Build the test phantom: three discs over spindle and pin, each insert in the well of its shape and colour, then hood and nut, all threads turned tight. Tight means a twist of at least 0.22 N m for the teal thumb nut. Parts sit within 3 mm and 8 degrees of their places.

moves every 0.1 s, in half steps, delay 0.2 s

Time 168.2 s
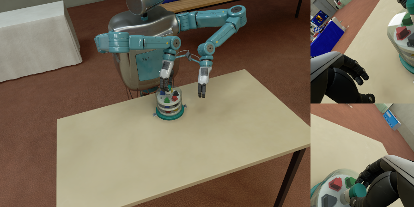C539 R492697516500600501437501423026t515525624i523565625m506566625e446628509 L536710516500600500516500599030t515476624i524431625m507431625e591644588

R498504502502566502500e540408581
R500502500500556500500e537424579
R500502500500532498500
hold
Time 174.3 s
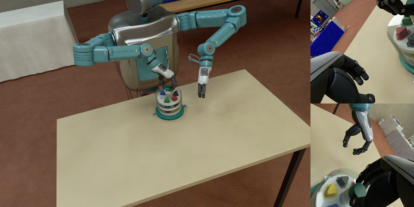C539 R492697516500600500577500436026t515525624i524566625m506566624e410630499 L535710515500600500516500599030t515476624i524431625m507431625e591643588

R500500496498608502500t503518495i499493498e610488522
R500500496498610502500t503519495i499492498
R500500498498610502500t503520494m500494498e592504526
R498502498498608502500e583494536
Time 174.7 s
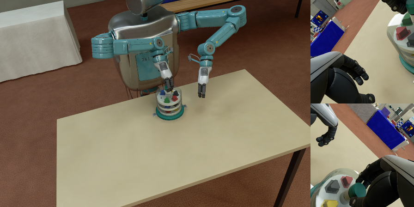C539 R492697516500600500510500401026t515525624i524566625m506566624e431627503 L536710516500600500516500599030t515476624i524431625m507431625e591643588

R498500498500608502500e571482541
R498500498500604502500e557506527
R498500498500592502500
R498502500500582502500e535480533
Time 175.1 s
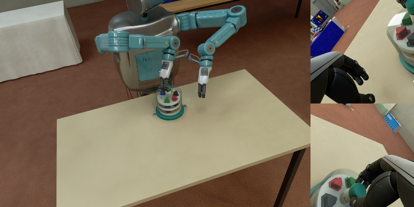C539 R492697516500600500439500421026t514525624i524566625m506566624e445626510 L536710516500600500516500599030t515476624i524431625m507431625e591644589

R496502502502574502500e543426571
R498500500500566502500e542418587
R498500498500546500500t504521494m500493498e533450565
R498500498502522500500
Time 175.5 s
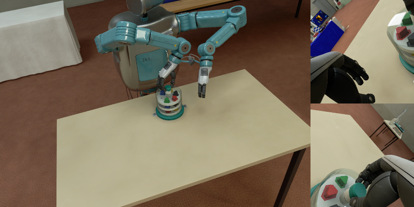C539 R492698517500600499407499464026t515525624i524566625m506566624e454616521 L536710516500600500516500599030t515476624i524431625m507431625e591644589

hold
hold
Rt504519495m500494498
Rt502509498i499497499m500497499
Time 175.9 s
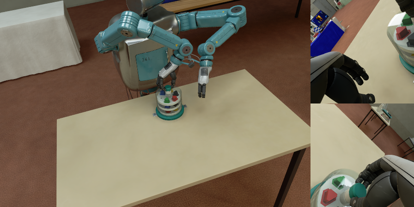C539 R492697516500600500404500473026t514525624i524566625m506566624e455614525 L536710516500600500516500599030t515476624i524431625m507431625e591644588

Rt500499500i500501500m500499500
R498500500502496502500m500501500
R500500500502494500500t501499500i500502500m500502500e498506492
R500500502502492500500t501500500i500503500m500503500e494508488
R500502502502486500500t501498500i500504500m500504500e494508488
R500500502500464502500t501496500i500506501m500506501e486512478
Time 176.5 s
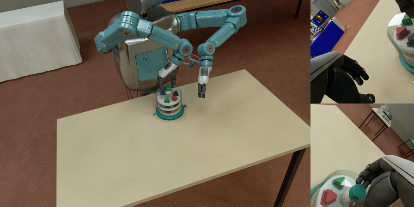C539 R492697516500600500404500471030t513522624i524567625m506567625e455614524 L536710516500600500516500599030t515476624i524431625m507431625e591643588

R500500502500440502500e475522462
R500502500502418500500t501499500i500503500m500504500e461536445
R502502498502402500500i500502500m500502500e449538441
R502500498500396498500
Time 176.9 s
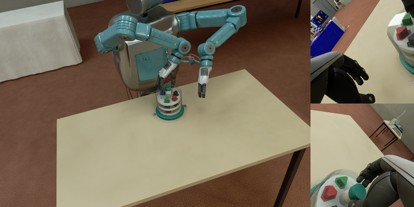C539 R491698516499600500419499441040t515518624i524573626m506573625e449619516 L536710516500600500516500599030t515476624i524431625m507431625e591644589

R502498500500394498500
R502498500500394500500
R502500500500396500500
R502502500502396500500e413502472
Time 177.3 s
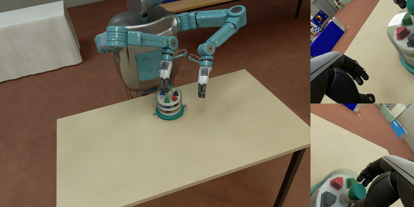C539 R492697516500600500482500402041t515519624i524575625m506575625e437620508 L536710516500600500516500599030t515476624i524431625m507431625e591643589

R500500500502394500500
R500500500502394500500e394516476
R500500500502396498500
R500500500502400498500e414518492
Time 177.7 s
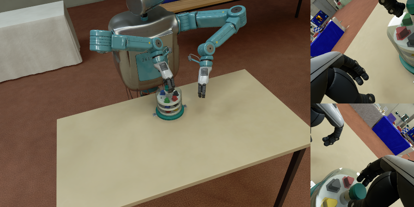C539 R492697516499600500556501417041t515519624i524575625m506575625e417622503 L536710516500600500516500599030t515476624i524431625m507431625e591644589

R500500500502406500500
R502500498502414500500
R502500498502424498500
R502500498502432498500
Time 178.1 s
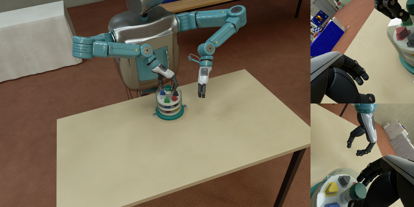C539 R492698517498600500597501474041t515519624i524575625m506575625e403625502 L536710515500600500516500599030t515476624i524431625m507431625e591644589

R502500498500430498500e492572478
R502500500500422500500e501606470
R498502500500416500500e518606474
R498500500500408500500
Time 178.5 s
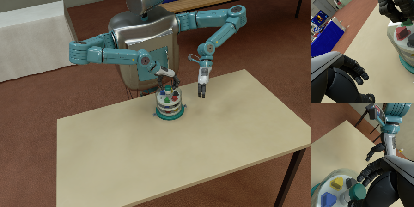C539 R493697517499600500598501519041t515519624i524575625m506575625e401632499 L536710516500600500516500599030t515476624i524431625m507431625e591643589

R500500500500402500500
R500498502500412500500
R500500502500434500500
R500502500500464500500
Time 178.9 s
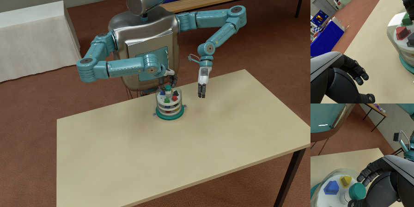C539 R492697517500600500560500580041t515519624i524575625m506575625e411651495 L536710515500600500516500599030t515476624i524431625m507431625e591644588

R500502500500486500500
hold
hold
R500500500498502502500t500503500i500497500m500497500
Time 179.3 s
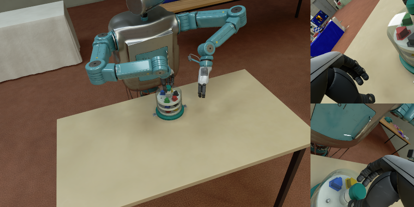C539 R492698517500600501540499592041t515519624i524575625m506575625e415653495 L536710515500600500516500599030t515476624i524431625m507431625e591644588

R500500500498504500500t500505500i500495500m500495500
R500500500500504500500t500505500i500495500m500495500
R500500498500506500500t500499500i500495500m500495500
R502500500500508500500t500501500i500499500m501500500e494492500
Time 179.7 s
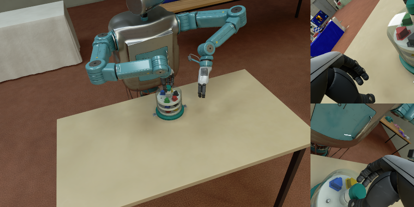C539 R492697517500600500541500591036t515521624i524572625m506572625e415652495 L536710515500600500516500599030t515476624i524431625m507431625e591644588

R502500500500514500500t501508499i500497499m500498499e488490500
R500500500500534500500t502520495i499492498m500492497
R500500500500560500500t503530490i498487496m499487495
R500500500500584500500t503530490i498486496m499488496e438472505
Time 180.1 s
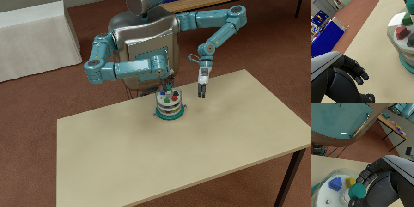C539 R492698517499600500547500588031t515522624i524568625m507569625e414651495 L536710515500600500516500599030t515476624i524431625m507431625e591644588

R502500500500596500500t504530490i498485496m499488496e440446511
R502498502500592498500t504529490
R502498502500582498500t504527491i498487496m500490496e474436516
R502500500500578498500t504523493i499490497m501493497
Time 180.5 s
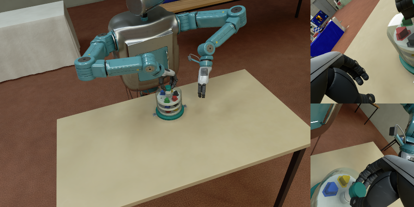C539 R492698516499600500590501543025t514525624i523566625m505565624e401642497 L536710515500600500516500599030t515476624i524431625m507431625e591643589

R500500500500576500500t504520495i499492498m501494498e504462508
R500500500500576500500t503517495i499493498m500496498e514494500 Le500504500
R502500500500582500500t504515496i499494498
R502500498498596500500t504514497m500495499
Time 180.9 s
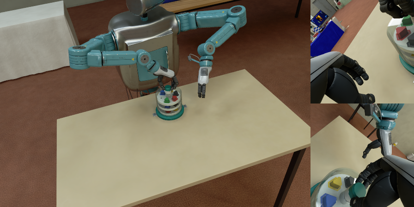C539 R492698516500600500599500489026t514525624i524566625m506566624e400634499 L536710516500600500516500599030t515476624i524431625m507431625e591644589

R502500498498604500500t504516496i499492498m500494498
R502500498498608500500t504520495i499490498m500492498e604480506
R502500498498608500500
R502500498498608500500i498491498e612488520
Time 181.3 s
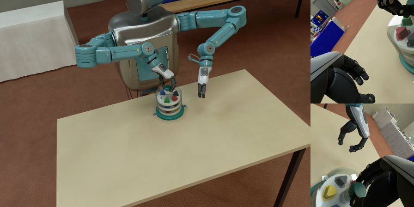C539 R492698516500600500570500428027t514525624i524566625m506566624e415632499 L536710515500600500516500599030t515476624i524431625m507431625e591644589

R502500498498608500500t504519495i498492498m500494498
R500500498498608502500t504518496i499493498m500495498e595492532 Le500498500
R500500498500608502500t504517496i499494498m500496498e585474544
R500498498500610502500t504516496e575470547
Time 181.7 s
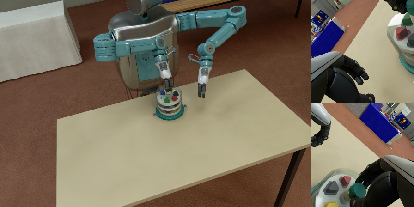C539 R492698516501600500500500400026t514524624i523566625m506566625e436630504 L536710516500600500516500599030t515476624i524431625m507431625e591644589

R500498498498600502500
R500498498498578502500t505518495m500495498e536534503
R500500498500560502500t505519495i499493498m500494498e522530498
R498500500502554502500i499492498e525458536
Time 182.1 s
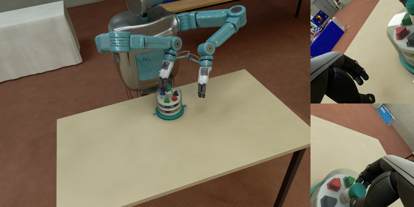C539 R492698516500600499433499425027t514524624i523566625m506566624e447629509 L536710516500600500516500599030t515476624i524431625m507431625e591644589

R498500500500556502500t505520495m500493498e539406577
R498498498500558500500e540412587
R500498496500548500500e533446569
R500498496500526500500
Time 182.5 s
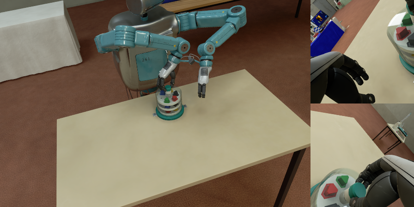C539 R492698517499600499409499458027t515524624i523566625m506566624e453616521 L536710516500600500516500599030t515476624i524431625m507431625e591644589

hold
Rt505518495i499493498m500494498
hold
Rt503510498i499496499m500497499
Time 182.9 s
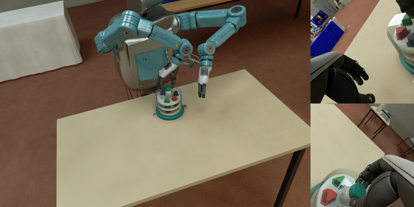C539 R492698517500600499404500473027t514524624i523566625m506566625e456614525 L536710516500600500516500599030t515476624i524431625m507431625e591644589

Rt500501500i500499500m500499500
R500498498500498500500t500499500i500501500m500501500
R500500498502496500500t500499500i500502500m500502500
R500500500502494502500t501499500i500503500m500502500e496506492
R500500500502492502500t501498500i500503500m500503500e496508490
R500500502500478500500t501496500i500506500m500506500e490508484
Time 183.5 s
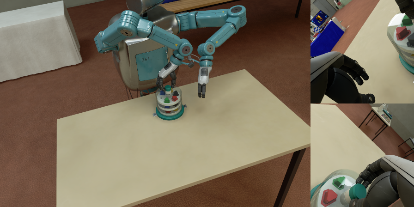C539 R492698516500600499404500471031t513521624i523567625m506568625e455613525 L536710515500600500516500599030t515476624i524431625m507431625e591644588

R500500500500454500500t501497500e479512472
R500500500502430502500t501499500i500504500m500504500e467526453
R500502500502410502500e455540439
R502500500500398500500e447538441
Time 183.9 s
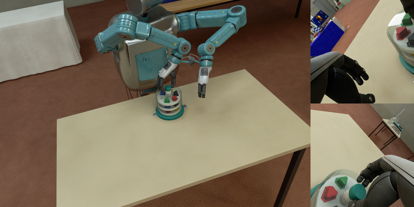C539 R492698516499600499414499449040t514518624i523573625m506573625e453615521 L536710516500600500516500599030t515476624i524431625m507431625e591644589

R502500500500396498500
R502500498500396498500e433506463
R502500498500394500500
R502500500500394500500
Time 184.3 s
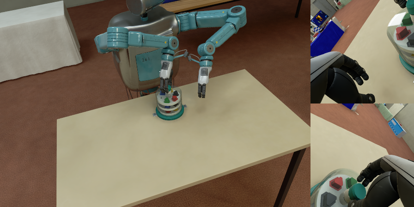C539 R492698516499600500470500405041t515518624i523575625m506575625e443622510 L536710515500600500516500599030t515476624i524431625m507431625e591644589

R502500500500396500500
R500500500502396500500e396514474
R500500500502394500500
R500500500502396500500e402520488
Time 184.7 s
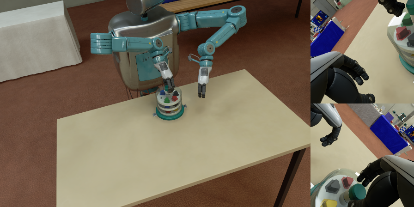C539 R492698516499600499545500411041t515518624i523575625m506575625e425623504 L536710515500600500516500599030t515476624i524431625m507431625e591644589

R500502500502402500500
R502500500502408500500
R502500500502416500500
R502498498502424498500
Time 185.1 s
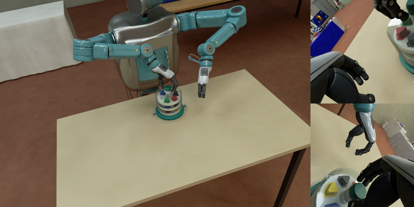C539 R492698517499600499596501472041t515518624i523575625m506575625e403628500 L536710515500600500516500599030t515476624i524431625m507431625e591644589

R502498498500428498500e490542488
R502500498500424500500e496586476
R500502500500418500500e512606474
R498502500502410500500
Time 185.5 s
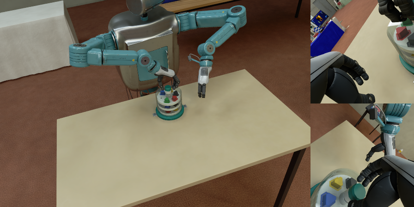C539 R493697517499600499596501526041t515518624i523575625m506575625e400637498 L536710516500600500516500599030t515476624i524431625m507431625e591644589

R498500500500402500500
R500500502500408500500
R500500502500424500500
R500500502500452500500
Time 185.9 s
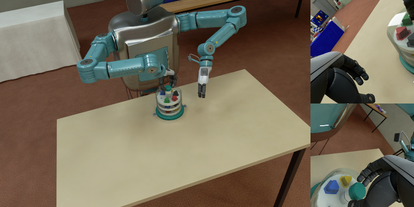C539 R492698517500600500560500580041t515518624i523575625m506575625e410652495 L536710516500600500516500599030t515476624i524431625m507431625e591644589

R500500500498478502500
hold
hold
Rt500502500
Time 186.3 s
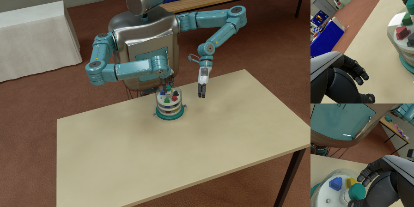C539 R492697517499600500540501591041t515518624i523575625m506575625e415653495 L536710515500600500516500599030t515476624i524431625m507431625e591644589

R500502500500502500500t500506500i500496500m500495500
Rt500506500
R500500500500504500500t500505500i500496500m500495500e496492502
R500500500500506500500t500499500i500496500m500495500
R500500502500508500500t500499500i500496500
